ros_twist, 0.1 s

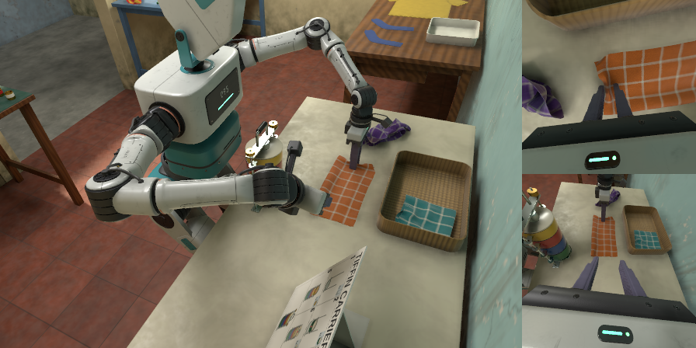R 506 -237 228, 14 69 -71, 98 -20 0, 49. L 531 172 13, 0 -3 -100, -8 -100 3, 22. Base. Camera 661 -837 855, -33 67 -66, 92 39 -6

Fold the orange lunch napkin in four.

right_twist: {linear: {x: 0.000, y: 0.000, z: 0.000}, angular: {x: 0.00, y: 0.00, z: 0.00}}
right_gripper: {position: 0.049}
left_twist: {linear: {x: 0.001, y: -0.011, z: 0.000}, angular: {x: 0.00, y: 0.00, z: 0.00}}
left_gripper: {position: 0.020}
cmd_vel: {linear: {x: 0.000, y: 0.000}, angular: {z: 0.00}}
